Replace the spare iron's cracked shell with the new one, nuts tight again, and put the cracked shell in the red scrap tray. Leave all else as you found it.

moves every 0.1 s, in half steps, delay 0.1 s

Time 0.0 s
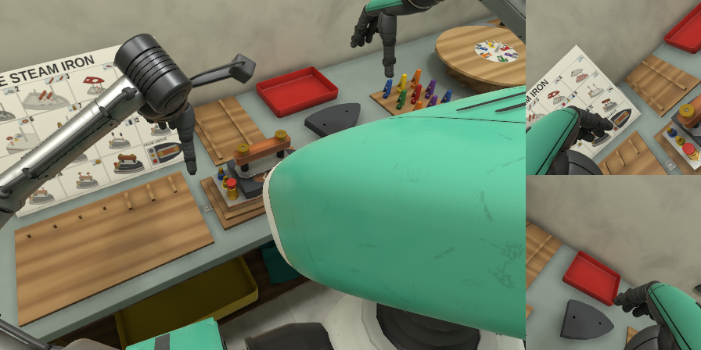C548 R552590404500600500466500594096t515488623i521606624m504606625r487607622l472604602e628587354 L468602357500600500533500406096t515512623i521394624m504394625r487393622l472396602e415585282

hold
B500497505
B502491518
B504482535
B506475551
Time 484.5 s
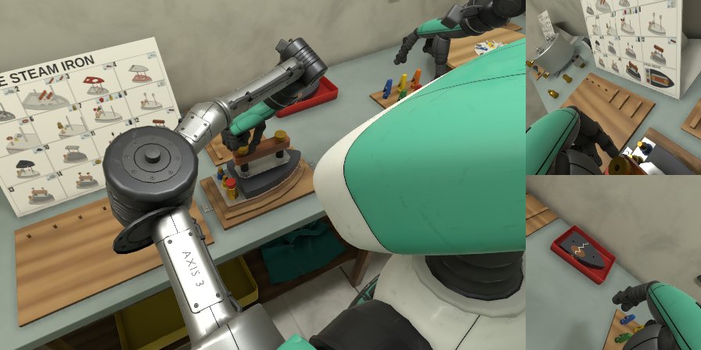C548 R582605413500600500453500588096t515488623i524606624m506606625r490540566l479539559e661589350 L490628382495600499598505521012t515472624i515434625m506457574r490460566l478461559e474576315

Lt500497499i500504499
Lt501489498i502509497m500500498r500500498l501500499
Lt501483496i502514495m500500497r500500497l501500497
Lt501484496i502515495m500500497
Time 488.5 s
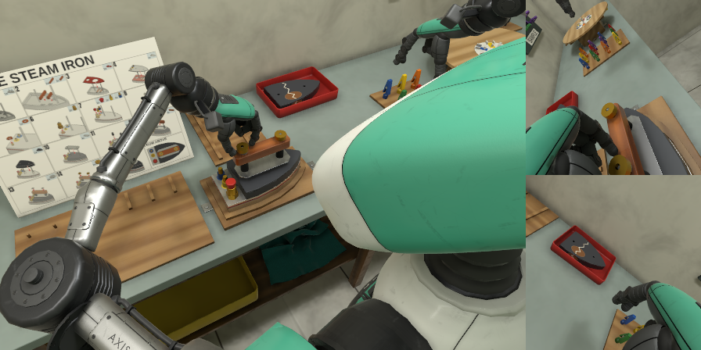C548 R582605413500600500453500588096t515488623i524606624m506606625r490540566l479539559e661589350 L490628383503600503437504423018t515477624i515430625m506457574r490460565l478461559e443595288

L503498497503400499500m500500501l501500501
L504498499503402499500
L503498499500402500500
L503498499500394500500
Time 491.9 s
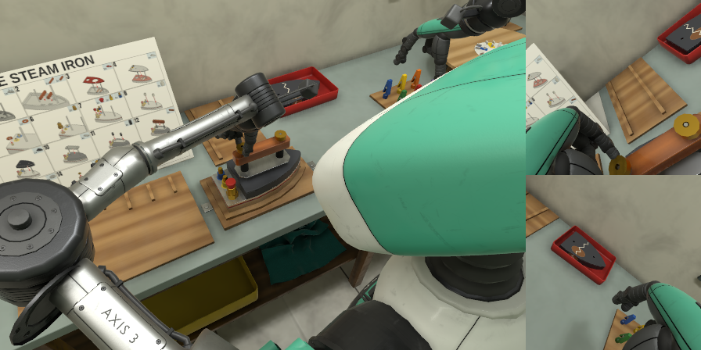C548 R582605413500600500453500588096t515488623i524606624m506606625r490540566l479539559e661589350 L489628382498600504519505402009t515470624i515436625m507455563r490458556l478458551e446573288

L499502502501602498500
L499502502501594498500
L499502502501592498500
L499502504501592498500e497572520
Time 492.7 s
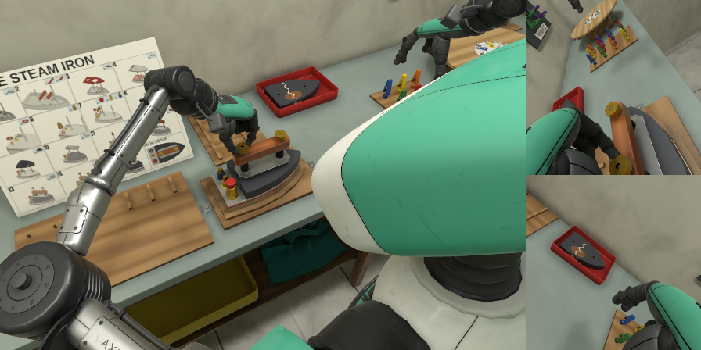C548 R582605413500600500453499588096t515488623i524606624m506606625r490540566l479539559e661590350 L489628383503600503410504456009t516470624i515436625m507455563r490457556l478458551e446596294

L502502501499548497500t499501500i500501500r500501500
Lt499501500i500499500r500501500
Lt499501500i500498500
Lt499502500i500498500
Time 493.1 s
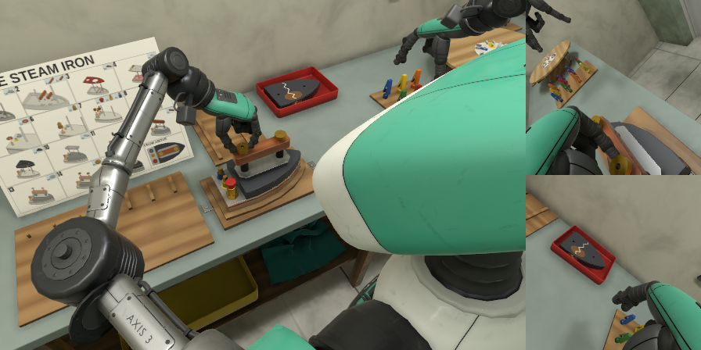C548 R582605413500600500453500588096t515488623i524606624m506606625r490540566l479539559e660590350 L489628383505600502403505476013t516472624i515434625m507455563r490458556l478458551e450597299

Lt500503500i500497500
Lt500504500
Lm500501502r500500502l500501501
Li500499500m500501506r500501504l500501502
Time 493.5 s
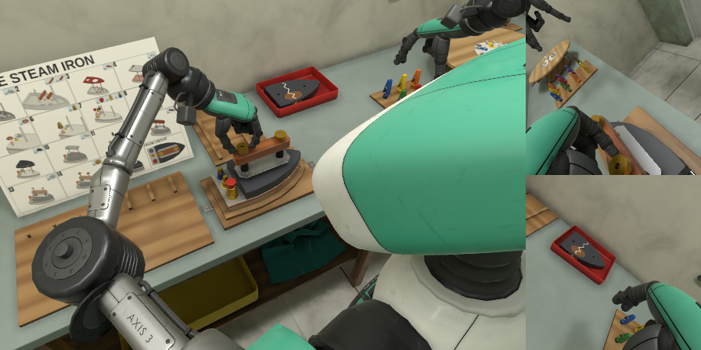C548 R582605413500600500453500588096t515488623i524606624m506606625r490540566l479539559e660590350 L490628383505600502403505476018t516476624i515431625m507456564r490458557l478458551e450597299

Li500499500l501502505
L500500500500470500500i500498500m500500506r500501506l500501503
L500500500499420502500m500499504r500501505l501502505
L499498496500392500500m500499503r500501504
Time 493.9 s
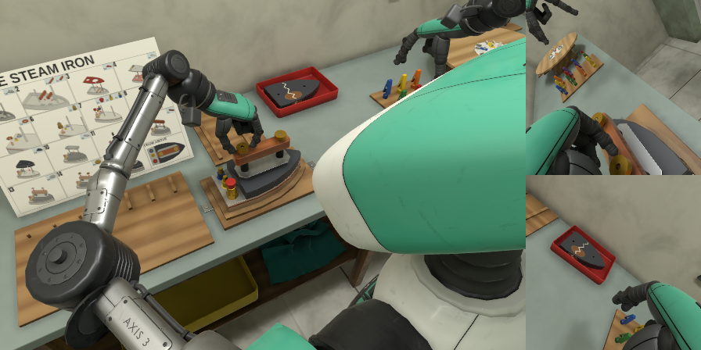C548 R582606414500600500453500588096t515488623i524606624m506606625r490540566l479539559e660590350 L489628383503600502417504444019t516477624i515429625m507456571r490460564l478461557e446597294

L500496494503392499500t499500500m500500502r500500502
L503498497503398499500m500500502r500500502l500500502e475456449
L504498499502400501500
L504498499502402501500m500500502e503464499
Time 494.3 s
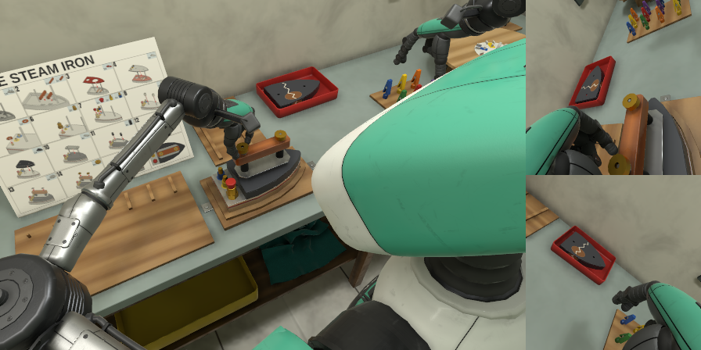C548 R582605413500600500453500588096t515488623i524606624m506606625r490540566l479539559e661589350 L490628382501600504467504406019t515477624i515429625m507456573r490460566l479461559e441589283

L501498498502398501500
L500498500500390500500
L502498501500382500500
L502498501499376502500e563470587
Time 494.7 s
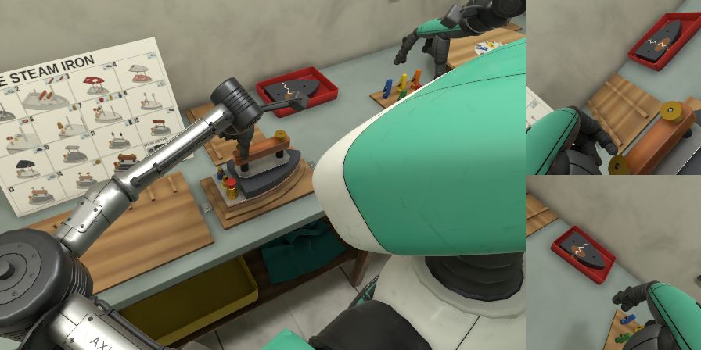C548 R582605413500600500453500588096t515488623i524606624m506606625r490540566l479539559e661589350 L490628382499600504542504409019t515477624i515429625m507456574r490460566l478461559e445585291

L502500501499372502500
L503500499499372502500e593464591
L503500499497374501500t500495500i500504500e610436580
L500496500497374503500i500510500
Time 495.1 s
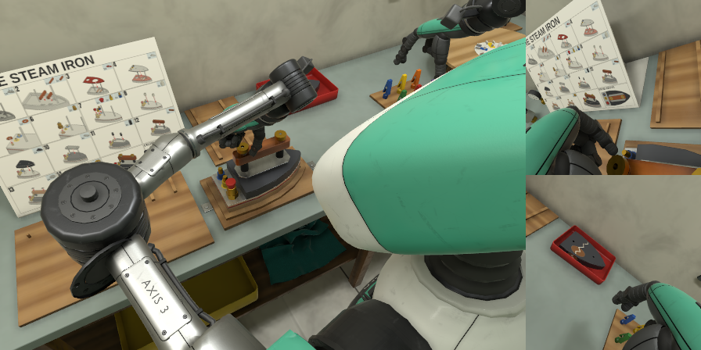C548 R582605413500600500453500588096t515488623i524606624m506606625r490540566l479539559e660589350 L489629382496600502597504476018t515476624i515430625m507456574r490460566l478461559e463576308

L500494500497396503500e589494556
L503500499497442501500t500501500i500505500
L501498498t501497499i501503499
Lt501490498i501509497m500500498r500500498l500500498
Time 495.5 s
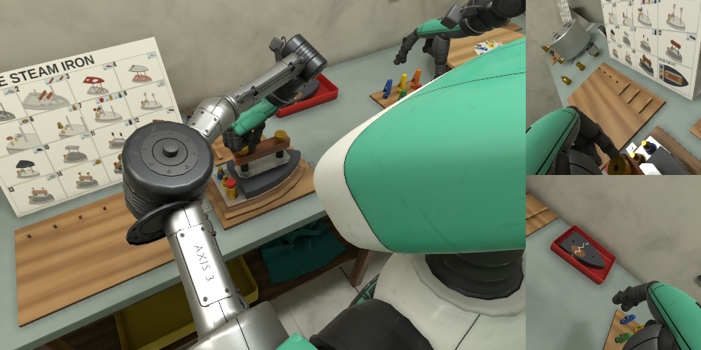C548 R582606413500600500453500588096t515488623i524606624m506606625r490540566l479539559e661589350 L489628382495600499597505524012t515473624i515436625m507456574r490460566l478461559e474576316

Lt502484496i503515495m500500497r500500497l501500497
Lt501489497i502510497
Lt500494498i501506498m500500497r500500497l501499497
Lm500500497r500500497
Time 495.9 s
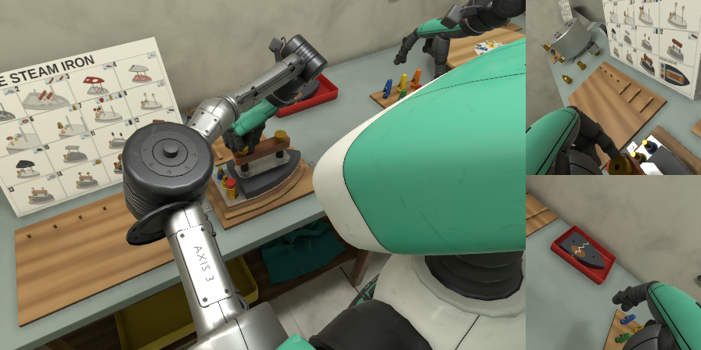C548 R582605413500600500453500588096t515488623i524606624m506606625r490540566l479539559e661589350 L489628382495600499597505524010t516471624i516436625m507456571r490460563l479461556e474576316

L503498499m500500497l500500498
Lt500494499m500500497r500500497l500500498
hold
Li501508498m500500497r500499497l500499498
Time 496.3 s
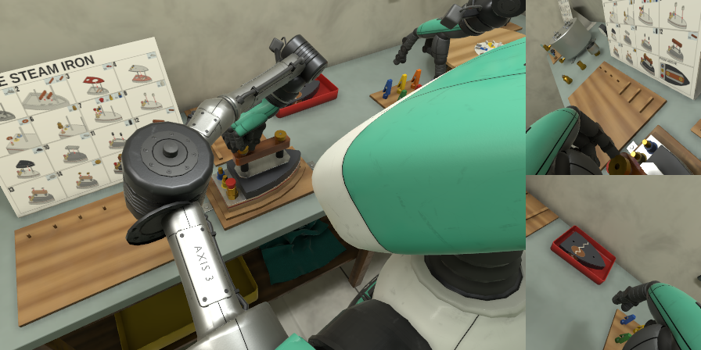C548 R582605413500600500453500588096t515488623i524606624m506606625r490540566l479539559e661589350 L490628382495600499597505524010t516471624i515436625m507456567r490460559l479460553e474576316

L501498498500506500500i501507498m500500497
L500496500500544500500t499493499i501509498e474472476
L500496500500592500500t499491498i501511497m500499498r499499499l500499499e444450449
L501498498500620500500t500496499i501508498
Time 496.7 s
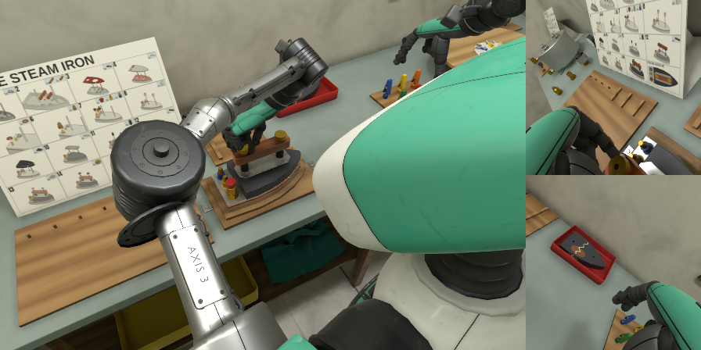C548 R582606414500600500453500588096t515488623i524606624m506606625r490540566l479539559e661589350 L489628382495600500600505493010t514471624i515436625m507455564r490459557l479459552e469571311

L501498496500624500500t501493498i502509497
L501498498501624498500t501492498i502511497r500499499
L500498500501626498500t500490497i502513496e413520409
L500498500500620500500t500489497i502514496r500499499
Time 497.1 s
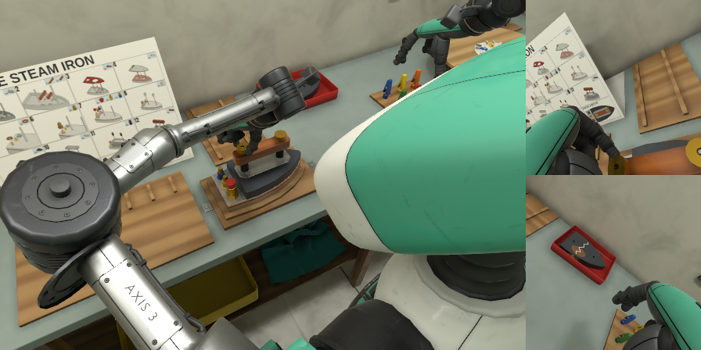C548 R582606413500600500453500588096t515488623i524606624m506606625r490540566l479539559e661589350 L490629382497600503547504412010t515470624i515436625m507455563r490458557l478459551e451571294

L500498500502614501500t501487496i503516495r500499499
L500496500501606498500t501487496i503517495m500500499e458540445
L500498500501598496500
L499498502501592496500
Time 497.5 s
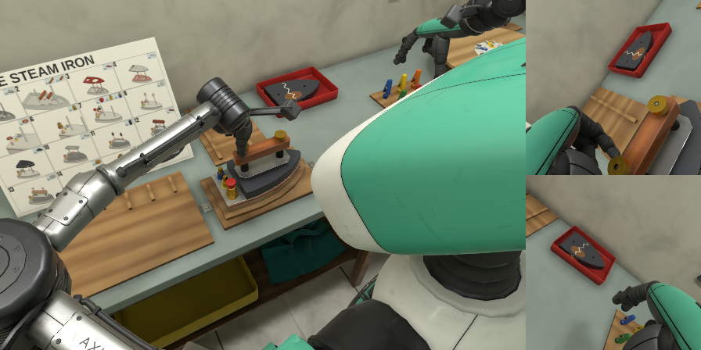C548 R582605413500600500453500588096t515488623i524606624m506606625r490540566l479539559e661590350 L490628382500600504484504401010t514470624i516436625m507455563r490457556l478459551e442579283

L499498502501590498500
L499498502500592500500t503485496i502515495e505578529
L499500502500596500500e520590551
L499502502500608500500
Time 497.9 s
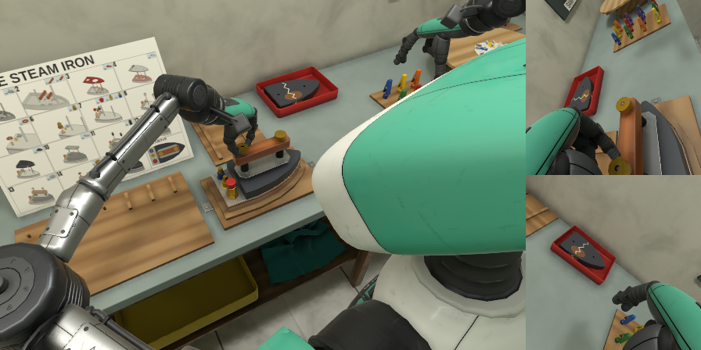C548 R582605413500600500453500588096t515488623i524606624m506606625r490540566l479539559e661589350 L490628383503600503421505439010t515471624i516437625m507455562r490457556l478459551e443594288

L500500500501608498500t501489497i501510497
L502500501501572498500t499497499i500503499
Lt499501500i500499500
Lt498501500
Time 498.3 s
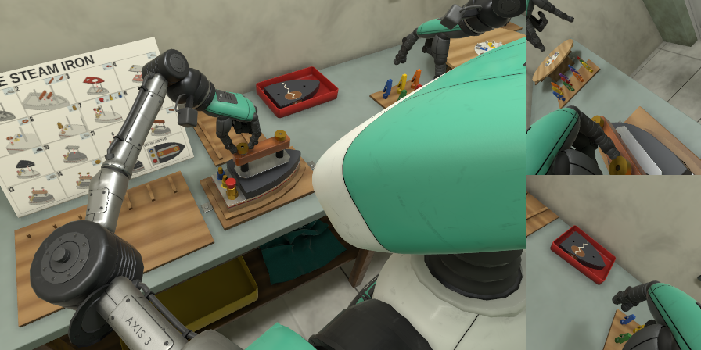C548 R582605413500600500453500588096t515488623i524606624m506606625r490540566l479539559e660589350 L490628383506600502403506476013t516474624i516436625m507455562r490457556l478459551e450598299

Lt499501500i501498500
Lt499502500i500498500
Lt499503500i500496500
Lt500503500
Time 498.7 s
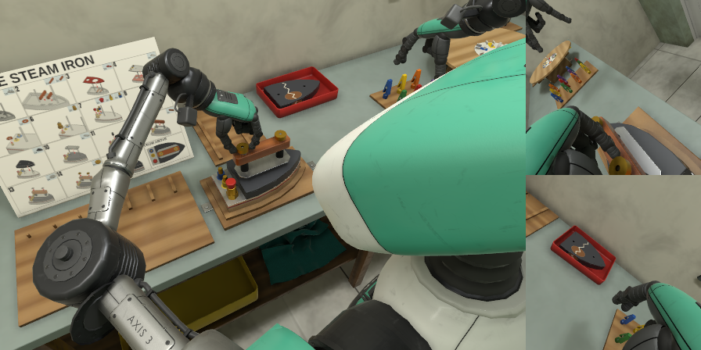C548 R582606413500600500453500588096t515488623i524606624m506606625r490540566l479539559e661589350 L490628383505600502403506476016t515476624i516434625m507455562r490457556l478459551e450598299

Lt500502500m500500501r500500501
Li500498500m500501505r500501502l500501504
L498498499500490500500i499498500m500501506r500502506l500501503
L498498499499446502500m499500506r500501504l501502506
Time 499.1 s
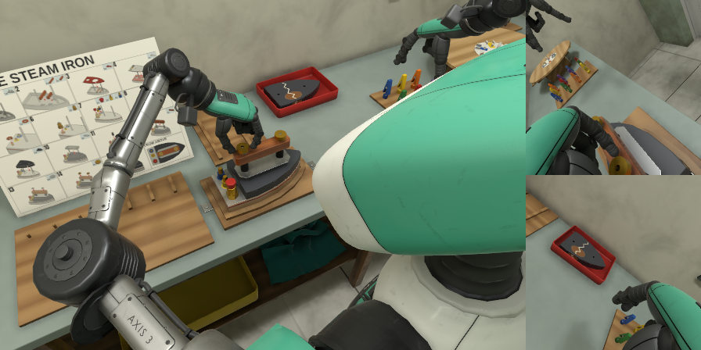C548 R582606413500600500453500588096t515488623i524606624m506606625r490540566l479539559e661589350 L490628383505600502405505470019t515477624i515430625m507456567r490459560l478460554e450598299

L499498497499404502500m499500506r500503504l501501504e450486425
L499498496500390500500t500499500m500500502r500502503l501501504
L501496496503394499500m500500502r500501503l500500502
L503498497503398499500m500500502r500500502
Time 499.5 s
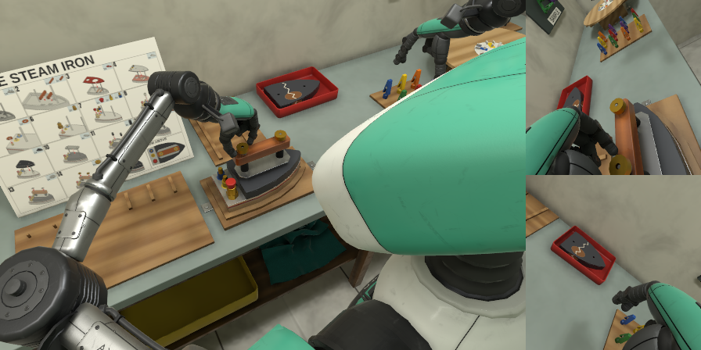C548 R582605413500600500453500588096t515488623i524606624m506606625r490540566l479539559e661589350 L490628382502600504451504413019t515477624i515430625m506456571r490461564l479461559e441594286

L504498499503402499500l500500501
L503498499502402501500m500500502r500499502
L503498499500394500500m500500502
L502498501500384500500
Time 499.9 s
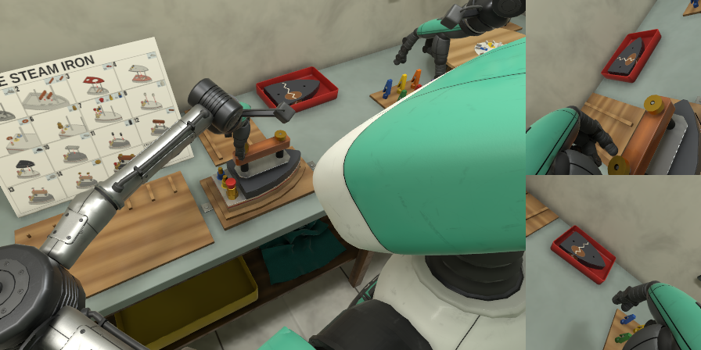C548 R582605413500600500453500588096t515488623i524606624m506606625r490540566l479539559e661589350 L490628382500600504512504401019t515476624i515430625m506456573r490460566l479461560e442586286

L502498501500378500500
L502498501499374502500e572474592
L502498501499372502500e588472596
L503500499497374503500t500498500i500502500e602450586
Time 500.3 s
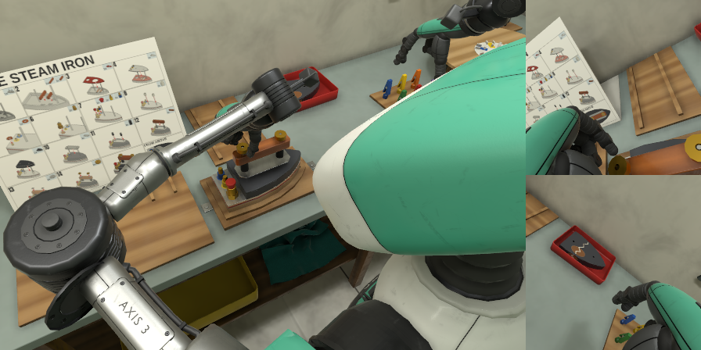C548 R582606413500600500453500588096t515488623i524606624m506606625r490540566l479539559e661589350 L490628382497600503589504456018t515476624i515430625m506456574r490460566l479461560e455581303

L503500499497374501500t500495500i500507500e610444574
L501496498497378501500i500504500
L501496498497418501500t500496500i500505500e566504542
L501500498497466501500t500501500i500501500
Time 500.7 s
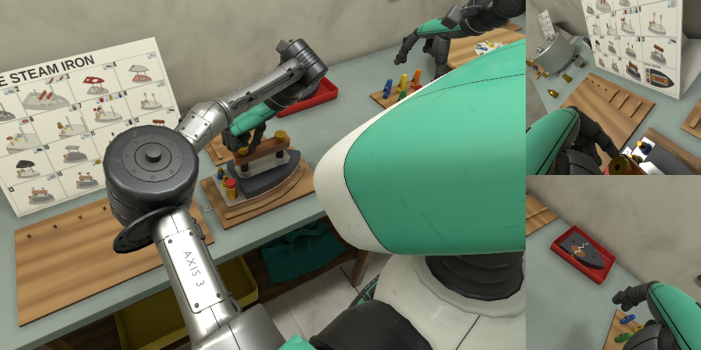C548 R582606413500600500453500588096t515488623i524606624m506606625r490540566l479539559e661589350 L490628382495600499598505521012t515472624i515434625m506456574r490460566l479461560e473576315

Lt501495498i501507498m500500499r500500499l500500499
Lt501488496i502512496m500500497r500500497l501500497
L503498499500506500500t501483495i502516495
L502498501500546500500m500500497r500500497e474476478
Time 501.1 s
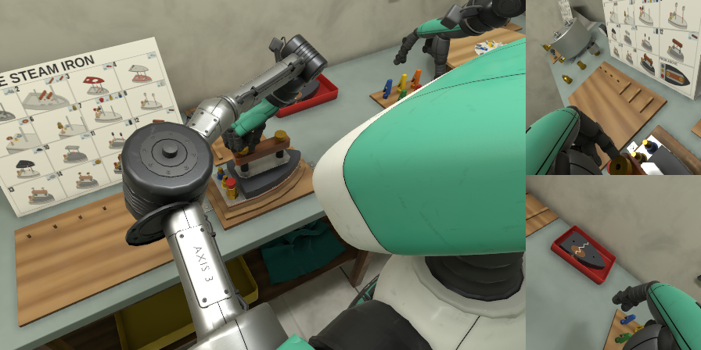C548 R582606413500600500453500588096t515488623i524606624m506606625r490540566l479539559e661589350 L490628382495600499597505523010t516471623i515436625m506456572r490460564l479461557e474576315

Re500500500 L500498500500592500500t500486496m500500497r500500497l501500497e446450448
L501498498500618500500i503516495m500500497
L501498498500624500500t503487496m500500497r500500497
L500498500500626500500m500500497r500500497l500500498
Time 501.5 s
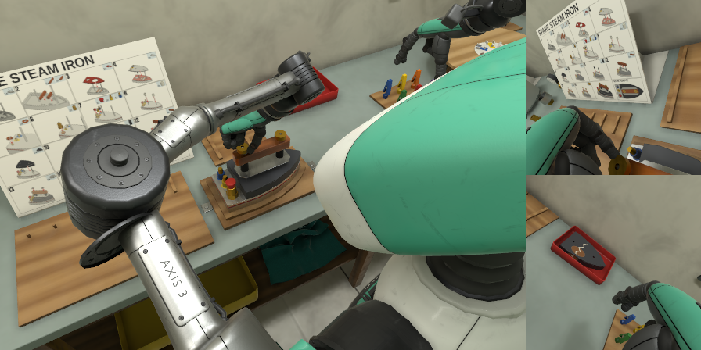C548 R582605413500600500453500588096t515488623i524606624m506606625r490540566l479539559e661589350 L489628382495600502581505441009t515470623i516436625m507456568r491460560l480461554e460569303

L500498500500626500500
L502498501501620498500t502486496m500500497r500499497l500499498e428530416
L502498501501614498500
L502498501501606498500i502515495m500500497l500499499
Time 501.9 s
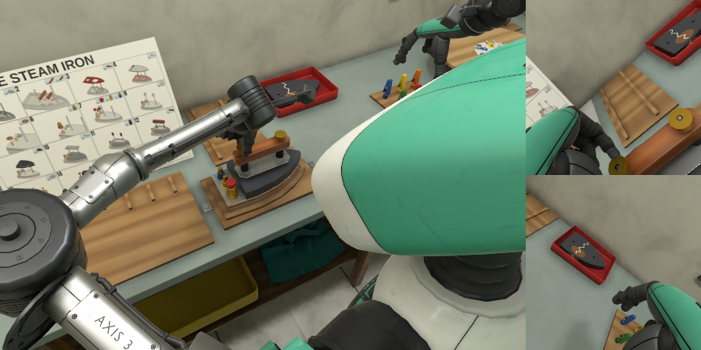C548 R581605413500600500453500588096t515488623i524606624m506606625r490540566l479539559e660590350 L490628382498600504519504402009t514470623i516436625m507456565r491459557l479460552e445575286

L502498501501598498500
L502500501503592499500m500499498r499499499l500499499e485542488
L501500503502590501500
L499498502500592500500e505578529
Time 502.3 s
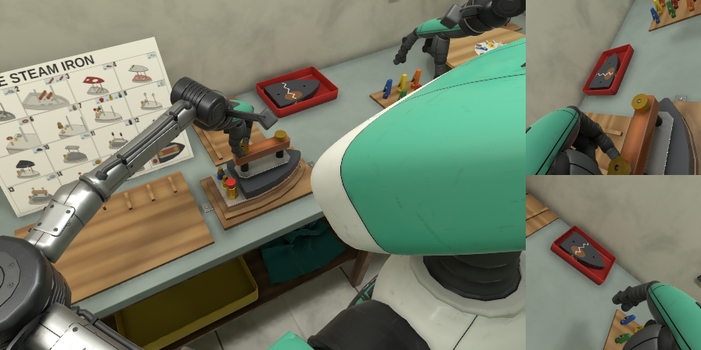C548 R582605413500600500453500588096t515488623i524606624m506606625r490540566l479539559e661589350 L490628383502600504447505415010t515471624i515437625m507455562r490458556l479459551e441584283

L499500502500596500500r500498499e520596553
L499502502498608499500
L502502501500610500500t501489497i501510497r500499500
L503500499501574498500t499497499i500503499r500501500
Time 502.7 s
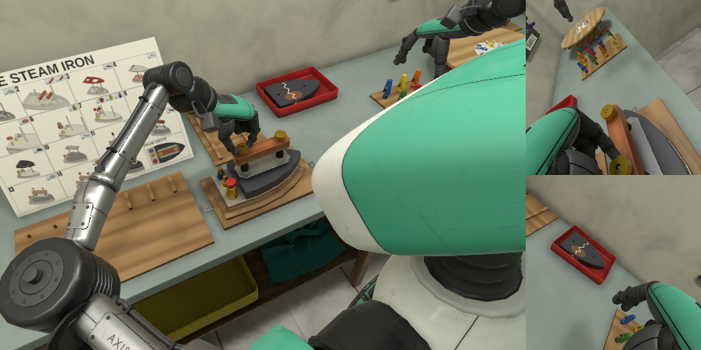C548 R582605413500600500453500588096t515488623i524606624m506606625r490540566l479539559e661589350 L490628383504600502407505464010t516471624i515437625m507455562r490457556l479459551e448598296

Lt499501500i500499500
Lt499501500i500498500r500501500
Lt499501500i500498500
Lt499502500i500498500
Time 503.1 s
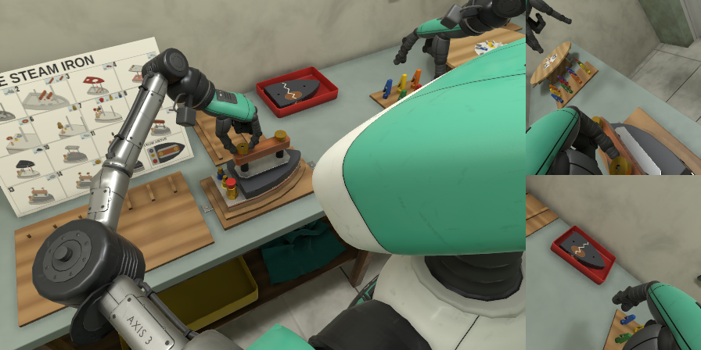C548 R582605413500600500453500588096t515488623i524606624m506606625r490540566l479539559e661589350 L490628383506600502403506476014t516474624i515435625m507455562r490458556l479459551e450598299

Lt499502500i500497500
Lt499502500i500498500
L500500500499488502500t500501500m500500501r500500501l500500501
L498500499499446502500t500501500i500498500m500501505r500501502l501502502
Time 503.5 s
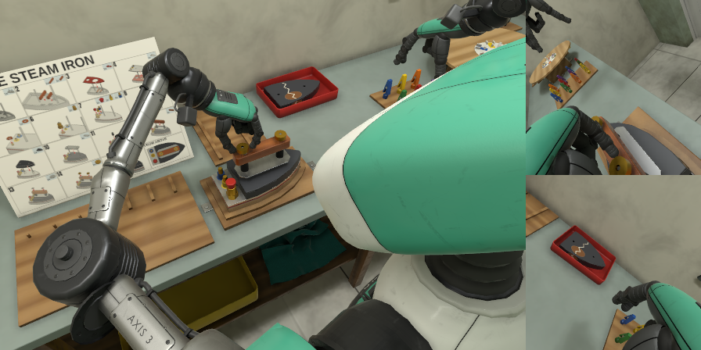C548 R582606413500600500453500588096t515488623i524606624m506606625r490540566l479539559e661589350 L490628383505600502404505473017t515476624i515432625m507455563r490458556l478459551e450598299

L499500497499404502500m500501506r500501506l500502505e450486425
L499498496500390500500m500500506r500501504l500501504
L501496496503394499500i500499500m500500506l500501503
L503498499503398499500m500500502r500500502l500500502
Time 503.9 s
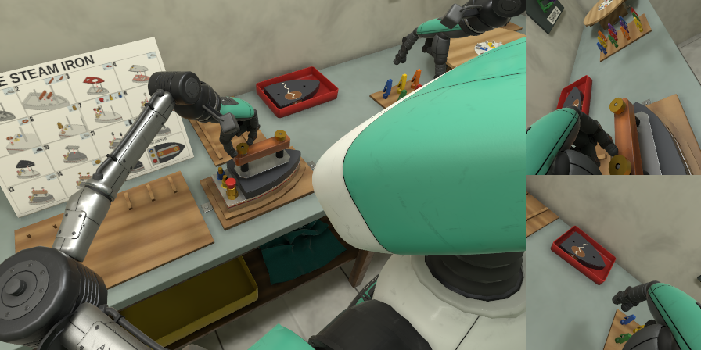C548 R582605413500600500453500588096t515488623i524606624m506606625r490540566l479539559e661589350 L489628382502600503444504417018t515476624i515430625m507456570r490460561l478461556e441593286

L504498499503402499500m500500502
L503498499502402501500m499500502r500500502l501500502
L503498499500394500500r500500502
L503498499500384500500r500500502l500500502
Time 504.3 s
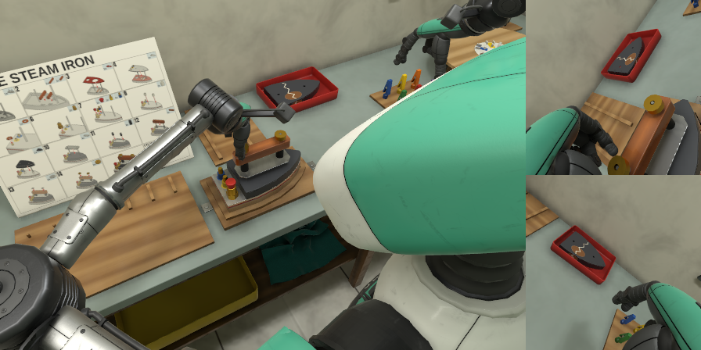C548 R582605413500600500453500588096t515488623i524606624m506606625r490540566l479539559e661589350 L490628382500600504512504401018t515476624i515430625m506456573r490460564l479461558e442586286

L502498501500378500500m500500502r500500502
L502498501499374502500r500500502l500500501e572474592
L502500501499374504500e586474595
L503500499497374503500t500499500e602450586
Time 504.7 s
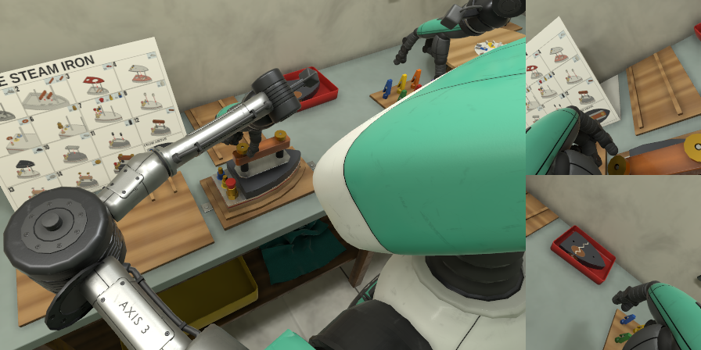C548 R582606413500600500453500588096t515488623i524606624m506606625r490540566l479539559e661589350 L490629382496600503589504455018t515476624i515430625m506456574r490460566l479461559e455581303

L503500499497374501500t500496500i500506500e610444574
L500494500499378502500i500509501
L501498498497418501500e566504542
L501500498496464501500t500497500i500499500
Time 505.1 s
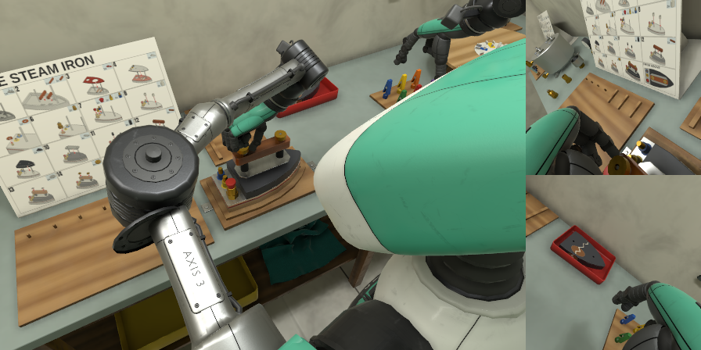C548 R582606413500600500453500588096t515488623i524606624m506606625r490540566l479539559e661589350 L489628382495600499597505523012t515473624i515435626m506456574r490460566l479461559e473576315

L501498498t500497500
L503500499500500500500t500499500i501507499
L501498498t501493498i502515497m500500497r500500498l500500498
Lt501487496i503520494r500500497l501500497
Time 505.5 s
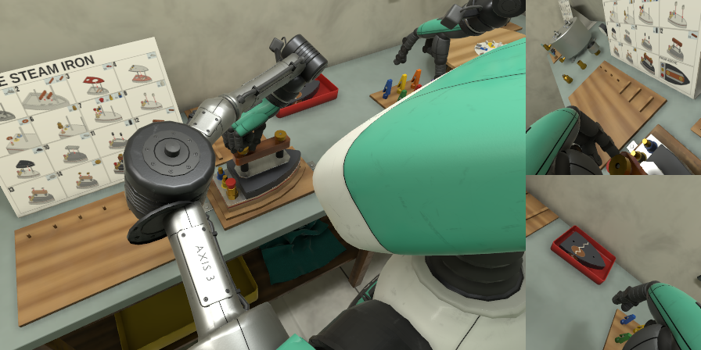C548 R582605413500600500453500588096t515488623i524606624m506606625r490540566l479539559e661589350 L489628382495600499597505524011t516472624i516437626m506456573r490460565l479461558e474576316

L500500500500506500500t501485495i503519493m500500497
L502498501500546500500t500484495m500500497r500500497l501499497e474476478
L502498501500592500500t501484495i502518494m500500497r500500497e446454448
L503498499500620500500m500500497l500500498
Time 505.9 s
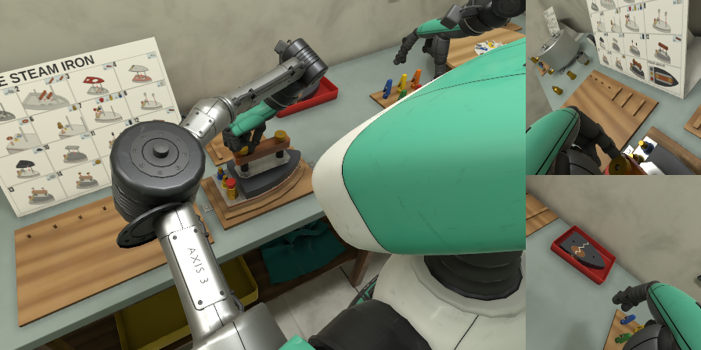C548 R582606413500600500453500588096t515488623i524606624m506606625r490540566l479539559e660590350 L489629382495600500600505493009t514471623i516437626m506456570r491460562l479460555e469571311

L503498499500626500500t503485496m500500497r499500497l500500498
L503498499500626500500
L502498501501626498500m500500497r500499497l500499498e415518409
L502498501501620498500
